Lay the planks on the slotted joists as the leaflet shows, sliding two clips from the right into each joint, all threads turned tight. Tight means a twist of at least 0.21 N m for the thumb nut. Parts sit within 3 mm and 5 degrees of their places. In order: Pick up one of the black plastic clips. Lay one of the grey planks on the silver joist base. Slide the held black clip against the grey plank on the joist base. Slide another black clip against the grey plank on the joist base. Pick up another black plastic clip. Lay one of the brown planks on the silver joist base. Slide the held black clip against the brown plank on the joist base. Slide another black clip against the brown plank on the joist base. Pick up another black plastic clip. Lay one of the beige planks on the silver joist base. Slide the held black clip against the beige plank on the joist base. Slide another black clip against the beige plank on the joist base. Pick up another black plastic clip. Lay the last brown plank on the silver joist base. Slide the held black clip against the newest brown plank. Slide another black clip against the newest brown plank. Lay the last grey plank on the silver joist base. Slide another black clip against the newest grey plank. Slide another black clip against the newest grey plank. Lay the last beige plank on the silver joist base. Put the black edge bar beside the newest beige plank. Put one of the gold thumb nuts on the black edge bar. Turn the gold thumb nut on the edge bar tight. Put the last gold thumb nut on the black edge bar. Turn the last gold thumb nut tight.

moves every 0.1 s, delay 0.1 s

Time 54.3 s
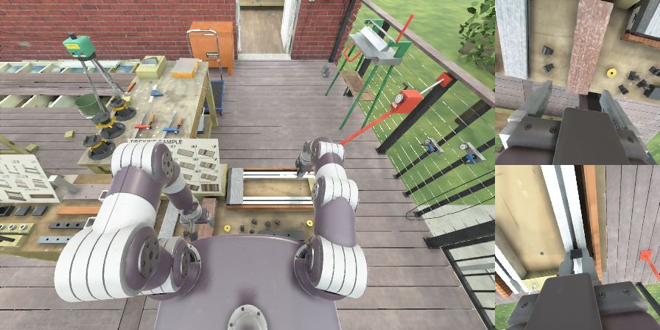C555 R569724387501600500500500600019e558617339 L447702308499600499600501501094e448575299 E500555

R452499500
R453498500
R453499500
R453499500
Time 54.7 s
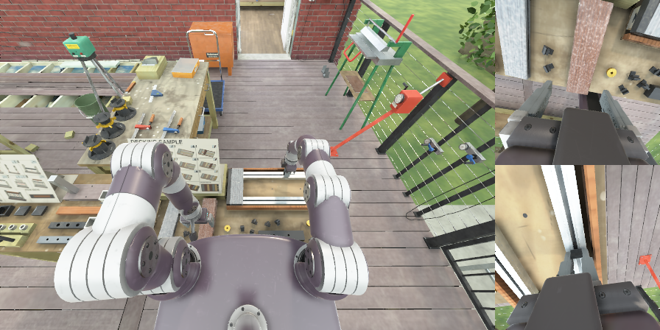C555 R550724387501600500500500600019e546615340 L447702308499600499600501501094e448575299 E500555

R453499500
R453498500
R453498500
R453499500
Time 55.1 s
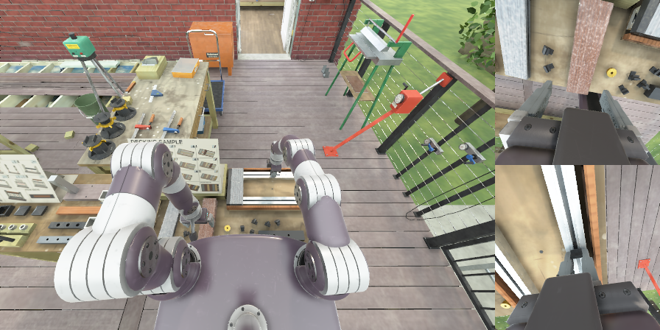C555 R531724387501600500500500600019e534616339 L447702308499600499600501501094e448575299 E500555

R453499500
R454499500
R454499499
R455499499
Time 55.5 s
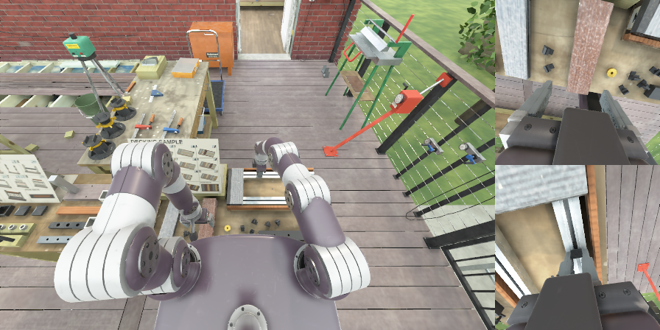C555 R512724387501600500500500600019e523621337 L447702308499600499600501501094e448575299 E500555

R463499499
R472499499
R480499499
R486499499500500501510 L501499499
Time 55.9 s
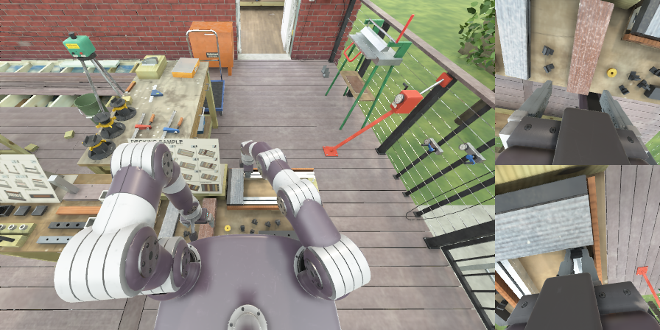C555 R497724387501600500500500600019e517626334 L447702308499600499600501501094e448575299 E500555

R493499499500500501509
hold
hold
hold
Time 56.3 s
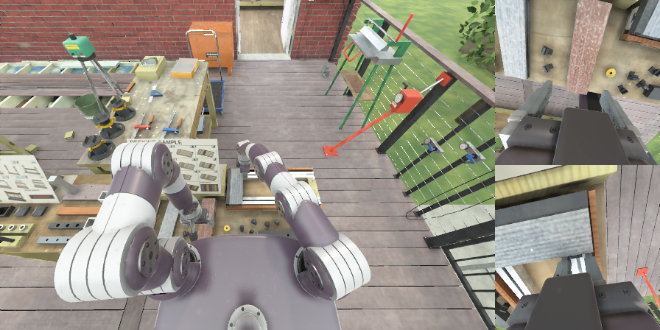C555 R495724387500600500500500600028e515627334 L446701308499600499600501501094e447575299 E500555

hold
hold
R497493499
R499486498501500501518
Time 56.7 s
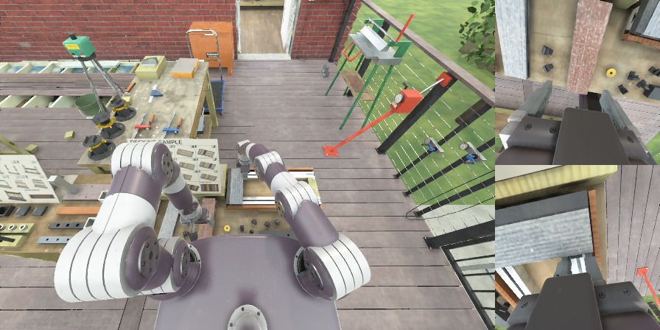C555 R495724387501600499500501600028e515626334 L446701308499600499600501501094e447575299 E500555

R501476496501501501500
R503471490500503501500
R512478478500508501500
R522491465499513500500
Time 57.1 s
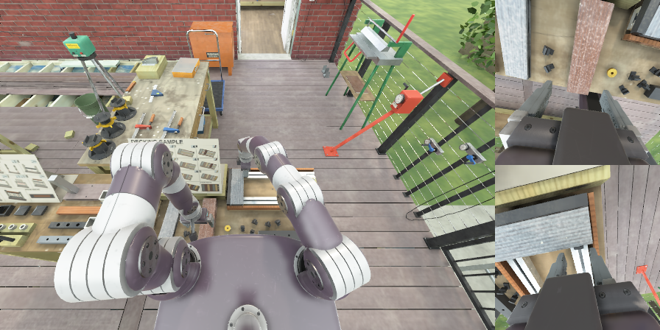C555 R498715383500600501505499600046e517610334 L447702308499600499600501501094e449575299 E500555

R529498455499516500500
R531500452499518500500
R532500450500518500500
R531500450499518500500
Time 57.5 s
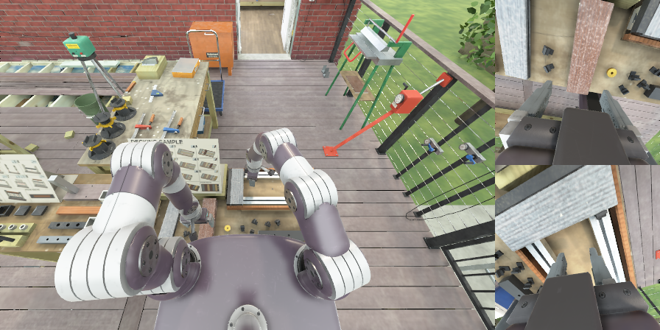C555 R509714365500600501529499596046e521596331 L447702308499600499600501501094e448575299 E500555

R531500450499518500500
R531501450499519500500
R531501450499518500500
R531500450499518500500
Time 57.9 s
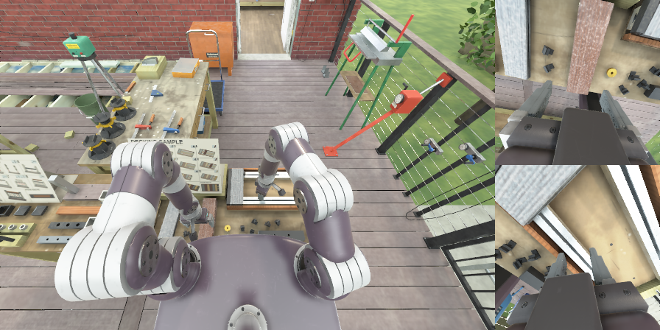C555 R522715345500600501553500585046e526589328 L447702308499600499600501501094e448575299 E500555

R530500450499518500500
R530501451500518500500
R528502454500517500500
R525505459499515500500e517508505 Le500500499
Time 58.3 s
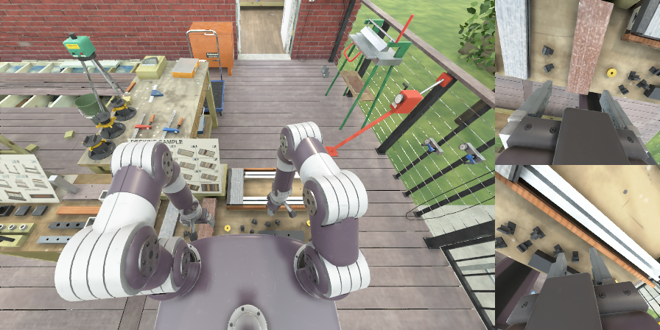C555 R534715325500600501573500569046e533588326 L447702308499600499600501501094e448575299 E500555

R517512472499510499500
R509518485500505499500
R503513494
R501504498500500500500
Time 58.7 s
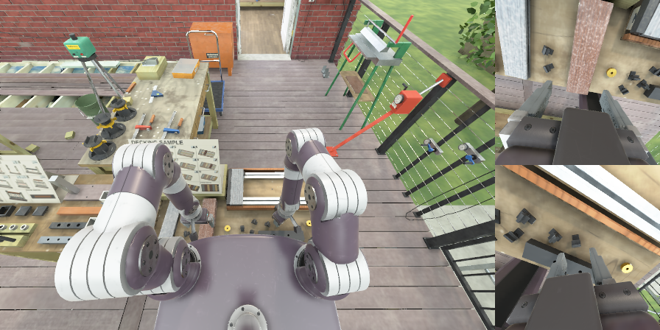C555 R538722317500600500579500561046e536596329 L447703308499600499600501501094e448576299 E500555

hold
hold
hold
hold
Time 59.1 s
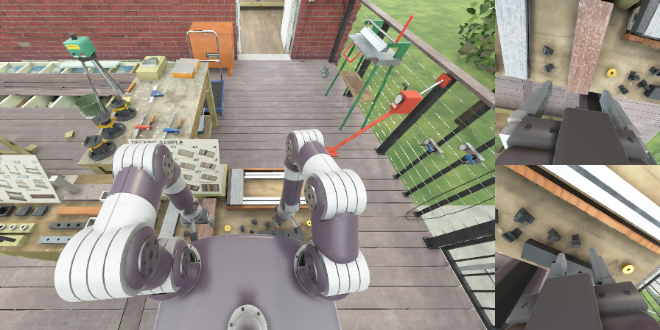C555 R538722318500600500579500561046e537596329 L447703308499600499600501501094e448576299 E500555

hold
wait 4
R500506499500502500484
R500513499500504500500
R500517499500504500500
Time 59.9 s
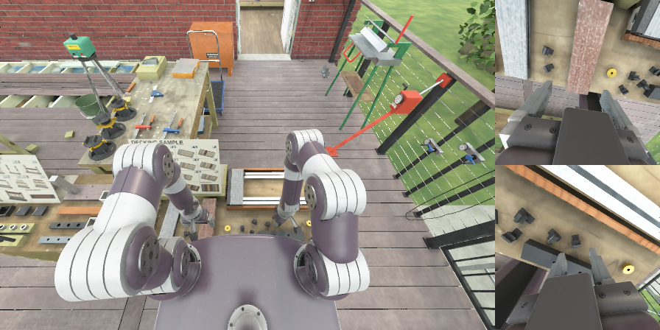C555 R538723318500600500580500560030e536598330 L447703308499600499600501501094e448576299 E500555

R500517499500503500500
R500516499
R500513499
R500507498
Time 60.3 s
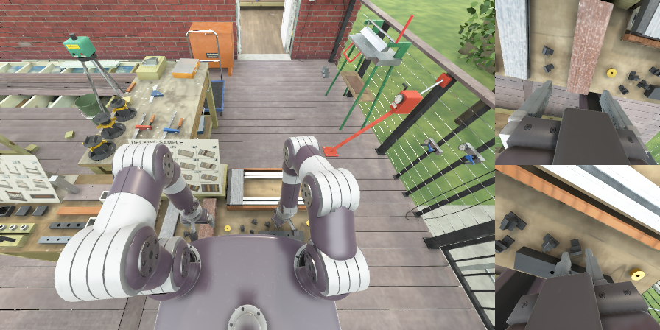C555 R538730318500600500582500557030e536604331 L447703308499600499600501501094e448576299 E500555

R500502499
hold
R500499499500500500470
R500499499
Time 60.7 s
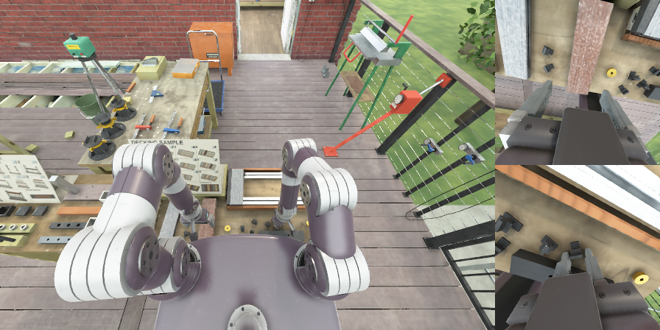C555 R538732317500600500582500557029e536606331 L447703308499600499600501501094e448576299 E500555

hold
hold
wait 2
R500488499
R501475499
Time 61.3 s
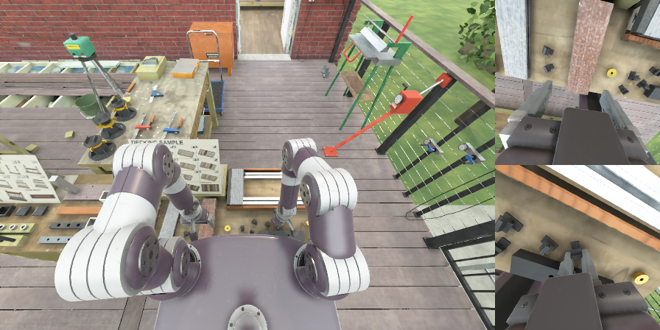C555 R538732317500600500582500557019e536605331 L447703308499600499600501501094e448576299 E500555

R504462501500498500500
R509456504500496500500
R520465509500491500500
R531480514500486500500
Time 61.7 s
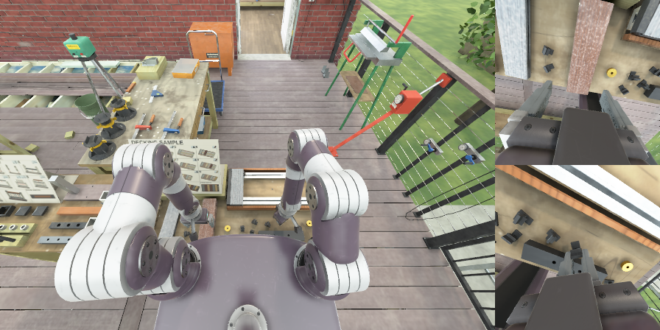C555 R541716319500600500580500561019e542588328 L447703308499600499600501501094e448576299 E500555

R538491518500483500500
R541497520500481499500
R542499520500481499500
R542499519500481499500
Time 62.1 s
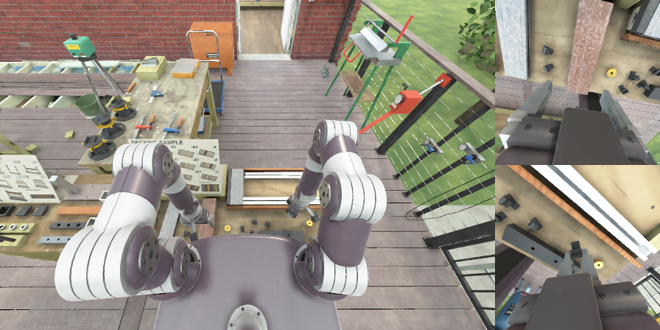C555 R556713326499600500562501578019e558586327 L447703308499600499600501501094e448576299 E500555

R541499520500481499500
R541499520500480499500
R542499521500480499500
R543499521501481499500e526505495
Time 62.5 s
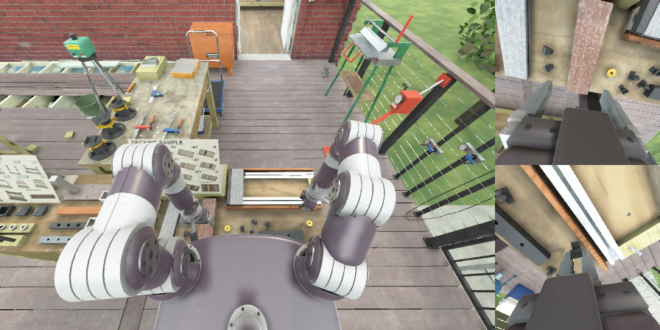C555 R572713334500600499539501592019e571587327 L447703308499600499600501501094e448576299 E500555

R543498522501481500500
R541498520500481500500
R537499517500482499500
R531502514500485499500
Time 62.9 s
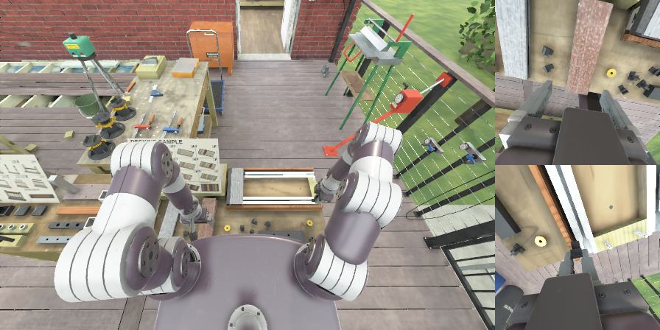C555 R589712343499600499512501599019e580589324 L447701308499600500600501501094e448575299 E500555

R520509510501491499500
R509516505501496499500
R502516501
R500512499
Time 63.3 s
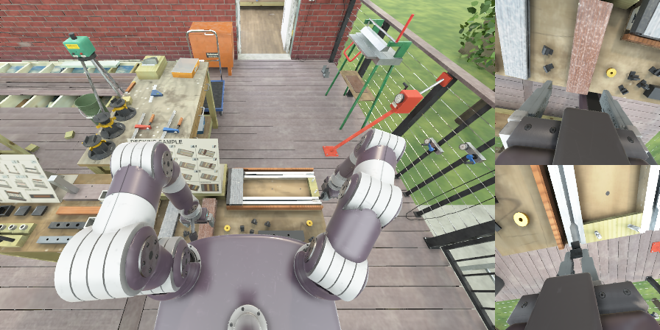C555 R597717347500600500500500600019e583595325 L447701308499600499600501501094e448575299 E500555

R499506498500500500500
hold
hold
hold
hold
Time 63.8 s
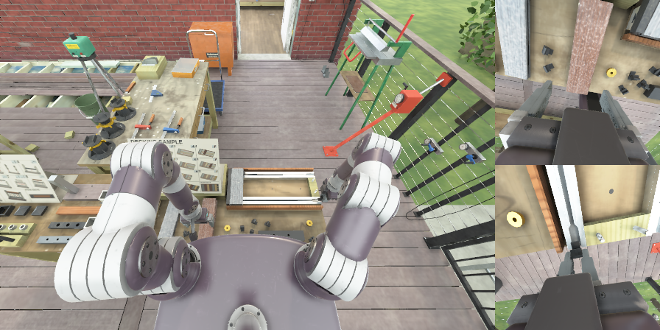C555 R597719347500600500500500600019e583597325 L447701308499600499600501501094e448575299 E500555

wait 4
R499498499
hold
hold
hold
R498503499
R496506498
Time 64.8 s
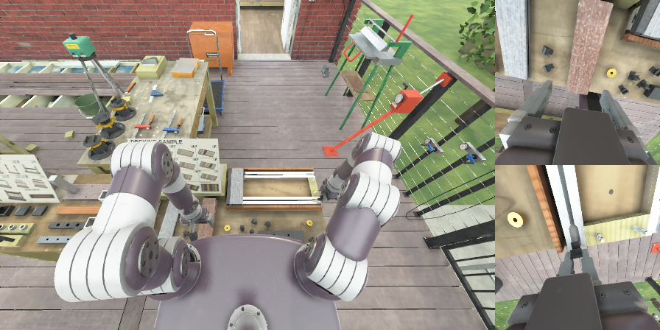C555 R597719347500600500500500600019e583597325 L447701308499600499600501501094e448575299 E500555

R495506498
R494505499
R494503500
R494502501
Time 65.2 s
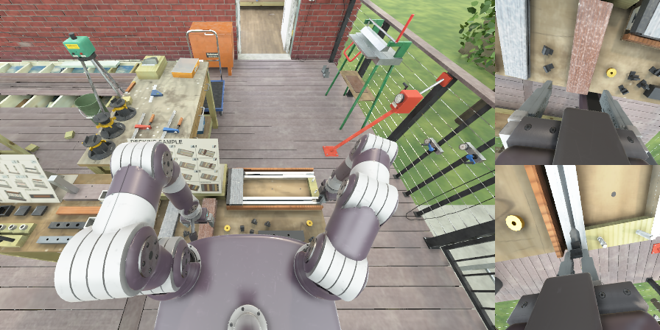C555 R595722347500600500500500600019e582599326 L447701308499600499600501501094e448575299 E500555

R495502501
R495504500
R496504500
R497504499
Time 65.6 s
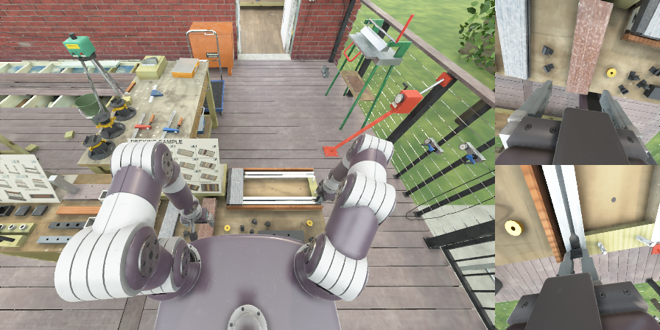C555 R593724347500600500500500600019e581600327 L447701308499600499600501501094e448575299 E500555

hold
hold
hold
R490501499
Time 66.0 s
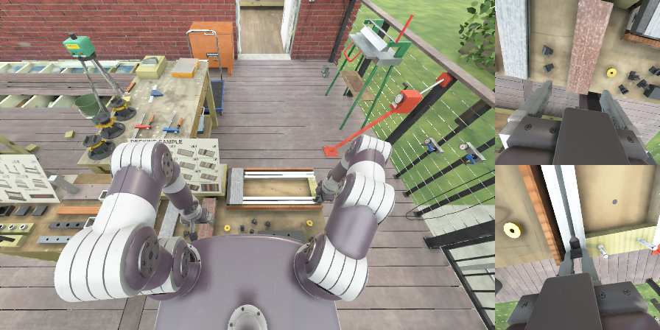C555 R592724347500600500500500600019e581601327 L447701308499600499600501501094e448575299 E500555

R480501499
R470500499
R462499499
R457499500
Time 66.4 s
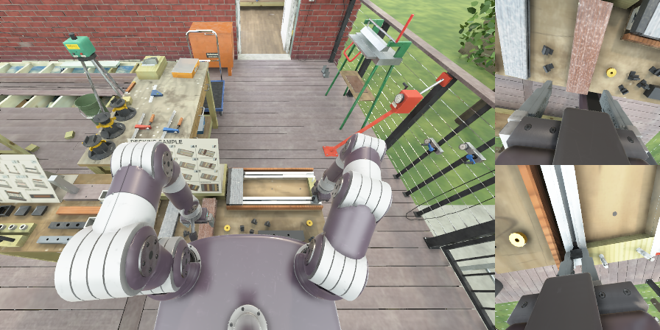C555 R586724347500600500500500600019e576600329 L447701308499600499600501501094e447575299 E500555

R454499499
R453499499
R453499500
R453499500
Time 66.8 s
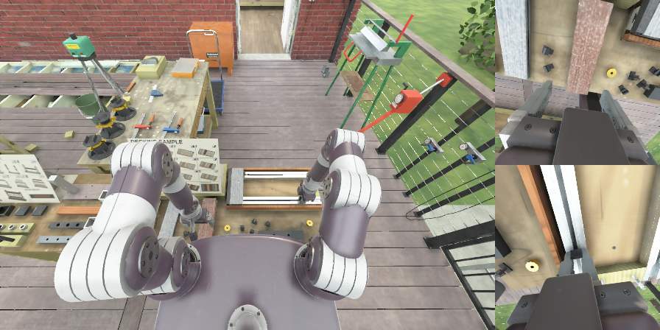C555 R566724347501600500500500600019e560599333 L447701308499600499600501501094e448575299 E500555

R453499500
R453499500
R453499500501500501500
R453499500
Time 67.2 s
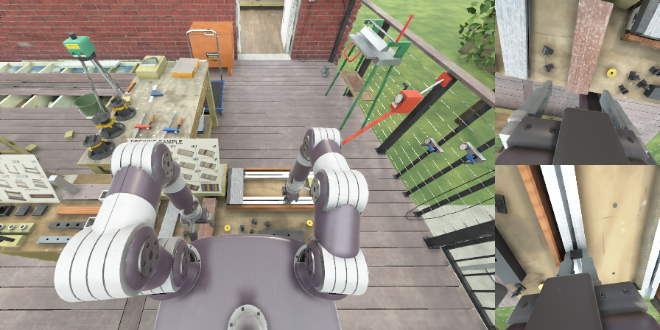C555 R547724347501600499500501600019e544598334 L447701308499600499600501501094e448575299 E500555

R453499500
R453499500
R453499500
R453499500
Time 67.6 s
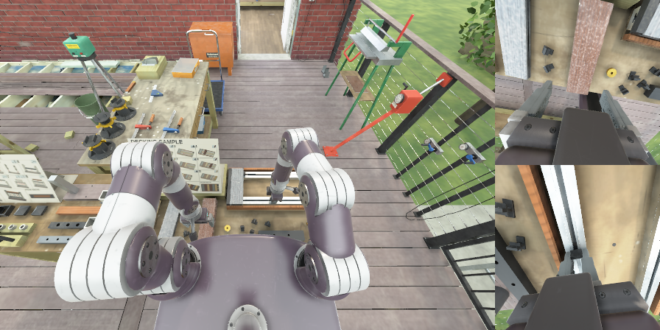C555 R528725347501600500500500600019e529599333 L447701308499600499600501501094e448575299 E500555

R453499500
R453499501500500501500
R454499501
R459498500
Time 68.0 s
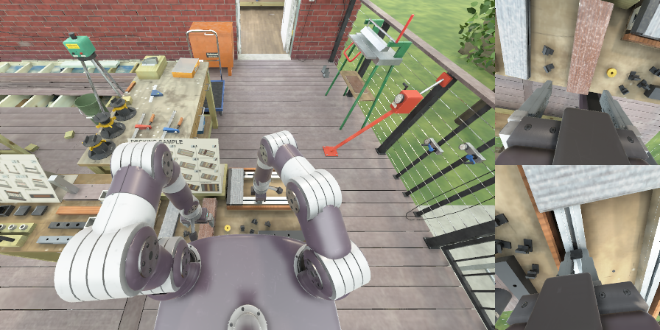C555 R509725347501600500500500600019e515600329 L447701308499600499600501501094e448575299 E500555

R466498500
R476499500
R484499500500500501510
R492499500501500501509
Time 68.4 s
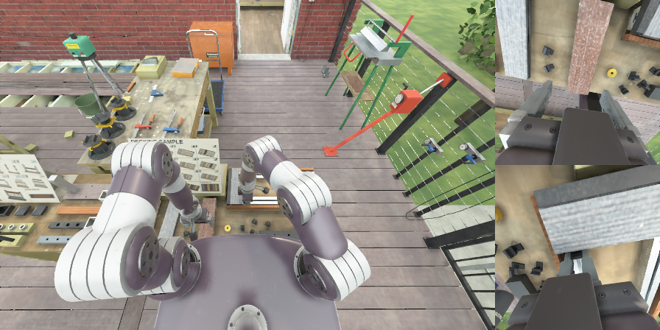C555 R497725347501600500500500600019e508602326 L447702308499600499600501501094e448575299 E500555

hold
hold
hold
hold
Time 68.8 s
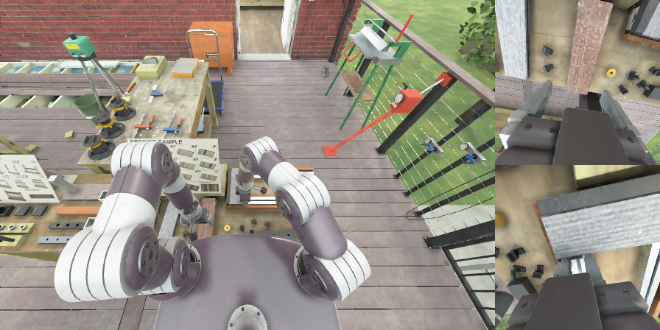C555 R496724347500600500500500600028e507602326 L447701308499600499600501501094e448575299 E500555

hold
R500494500
R502488500500500500518
R503478497500501500500
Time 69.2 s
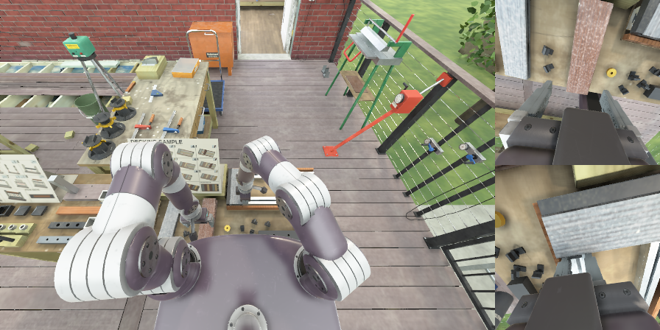C555 R496722347500600500500500600033e508599326 L447701308499600499600501501094e448575299 E500555

R505473492500502500500
R510479481500506501500
R516491469500511500500
R521498459499515500500
